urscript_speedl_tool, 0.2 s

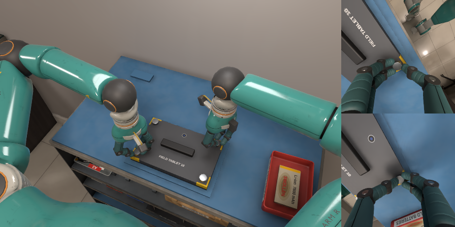R 108 646 396, -1 100 -1, 77 1 64, 5, tips 0 -7 140, 12 15 147, -12 15 147. L -121 649 373, 1 100 1, -87 1 -49, 12, tips 0 15 145, 12 -16 147, -12 -12 146. Base. Camera 700, -3 79 61, 100 4 0

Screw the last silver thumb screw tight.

speedl(in_tool([-0.002, 0.002, 0.000, 0.01, 0.00, -0.43]), a=5) # right
rq_move(216) # right
set_thumb([0.000, -0.043, 0.013]) # right
set_index([0.000, 0.022, -0.003]) # right
set_middle([0.000, 0.025, -0.003]) # right
speedl(in_tool([-0.001, 0.004, -0.042, 0.00, 0.00, 0.00]), a=5) # left
rq_move(230) # left
set_thumb([0.000, 0.012, 0.000]) # left
set_index([0.000, -0.008, 0.000]) # left
set_middle([0.000, -0.015, 0.000]) # left
set_base([0.000, 0.000, 0.00])
